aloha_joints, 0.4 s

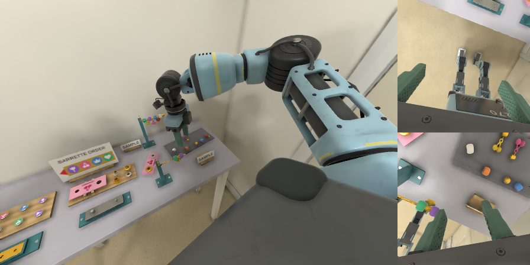R joints 138 37 -118 95 -70 83 12, 513 -229 993, -9 -7 -99, 62 -79 0, 53. L joints 156 39 -85 112 -47 105 -100, 332 155 1240, 0 0 -100, 0 -100 0, 110. Torso joints 429. Base. Head -37 41. Camera 170 -50 1348, 61 -45 -65, -60 -80 0
[2.727, 0.684, -1.486, 1.957, -0.814, 1.826, -1.740, 1.00, 2.408, 0.646, -2.054, 1.654, -1.224, 1.442, 0.218, 0.48, 0.429, 0.000, 0.000, 0.000, -0.640, 0.707]

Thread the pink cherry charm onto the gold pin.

[2.720, 0.686, -1.490, 1.962, -0.818, 1.821, -1.740, 1.00, 2.366, 0.647, -2.115, 1.482, -1.181, 1.351, 0.797, 0.48, 0.432, 0.000, 0.000, 0.000, -0.637, 0.705]
